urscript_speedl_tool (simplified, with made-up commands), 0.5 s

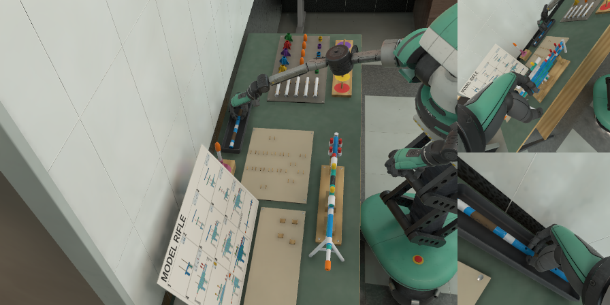R -121 1407 1498, -10 99 0, -98 -10 14, 11, tips 15 32 125, 24 59 125, 6 58 125, -10 41 61, -20 37 57. L 402 1097 851, 1 100 0, 82 -1 -57, 36, tips 15 -21 125, 24 -72 125, 6 -73 125, -10 -40 66, -22 -39 59. Base. Camera 2188, -9 74 67, 99 12 0

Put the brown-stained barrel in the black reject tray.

right: speedl(in_tool([0.000, 0.002, -0.012, 0.00, 0.00, 0.00]), a=5)
right: rq_move(217)
right: set_thumb([-0.001, -0.029, 0.007])
right: set_index([0.003, 0.013, 0.003])
right: set_middle([0.002, 0.016, 0.006])
right: set_ring([0.000, 0.000, 0.000])
right: set_little([-0.002, 0.001, -0.001])
left: speedl(in_tool([0.000, 0.000, 0.000, 0.00, 0.00, 0.00]), a=5)
left: rq_move(160)
left: set_thumb([0.000, 0.000, 0.000])
left: set_index([0.000, 0.000, 0.000])
left: set_middle([0.000, 0.000, 0.000])
left: set_ring([0.000, 0.000, 0.000])
left: set_little([0.000, 0.000, 0.000])
set_base([0.000, 0.000, 0.000])
